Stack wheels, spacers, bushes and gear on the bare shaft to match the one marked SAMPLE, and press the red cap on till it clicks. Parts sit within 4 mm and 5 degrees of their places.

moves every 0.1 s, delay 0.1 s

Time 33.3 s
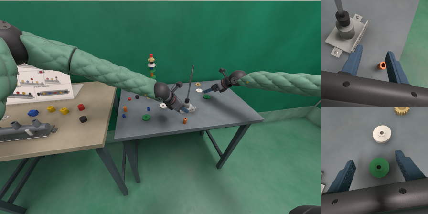C539 R586619444457571556579500561076e676545310 L536617383565571528539500408044e389522344

L504510483
L501504491
hold
L499499498
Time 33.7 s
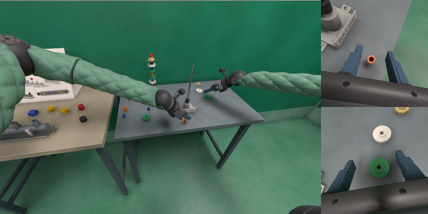C539 R586618444457571556579500561076e676545310 L537620379565571528539500408044e388528345

hold
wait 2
L500507499500500500497
L500515500500500500492
L500521500e507519506
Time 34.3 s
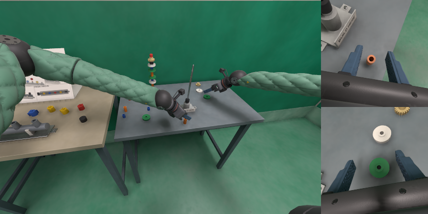C539 R585618444457571556579500561076e676545310 L537622379565571528539500408037e388531346

L499522500e507520506
L499517499e504517504
L499511498e504512503
hold
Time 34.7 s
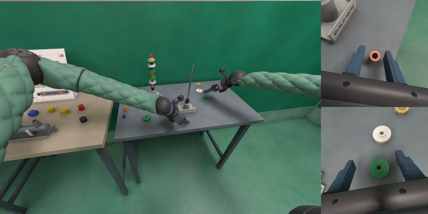C539 R586618444457571556579500561076e676545310 L537630379565571527539500408036e388539346

L500499499
hold
L499499499500500500471
hold
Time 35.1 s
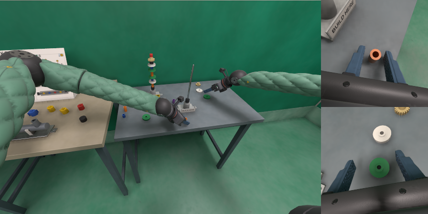C539 R586618444457571556579500561076e676545310 L538631379565571528539500408036e388539347

hold
hold
hold
hold
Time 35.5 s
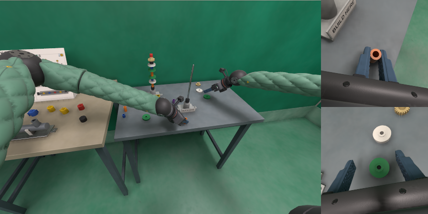C539 R585618444457571556579500561076e676545310 L537631379565571528539500408016e388538347

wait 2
L500491499
L500481501
L501467503e508463498
L501456505e513452496
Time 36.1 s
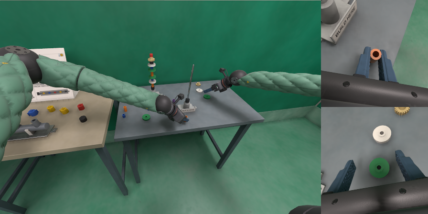C539 R586618444457571556579500561076e676545310 L538624380565571528539500408016e389531345

L502450507e514444493
L502448509e516442490
L502448509e516444487
L502448509e514452486
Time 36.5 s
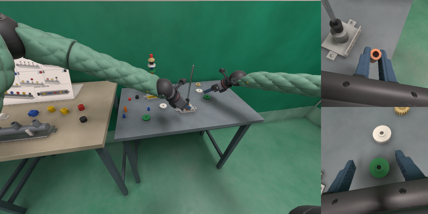C539 R586619444457571556579500561076e676545310 L539603384565571528539500408016e393508341

L502447511e509463488
L502447512
L502449513
L502449515
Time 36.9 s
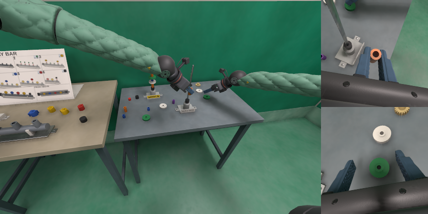C539 R585619444457571556579500561076e676545311 L540581390565571528539500408016e393495335

L503450516
L503452518
L504454522e506506505
L505459525e511508508
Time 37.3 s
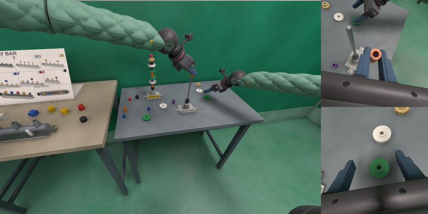C539 R586619444457571556579500561076e676545310 L542560399565571527539500408016e392495334

L506471527
L505488526
L503498519
L502503511
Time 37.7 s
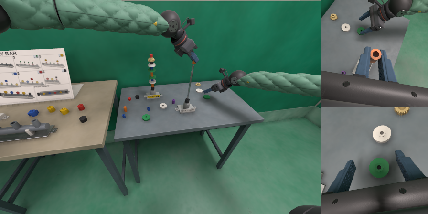C539 R585619444457571556579500561076e676545310 L544553409565571527539499408016e395499338

L500501504
hold
hold
hold
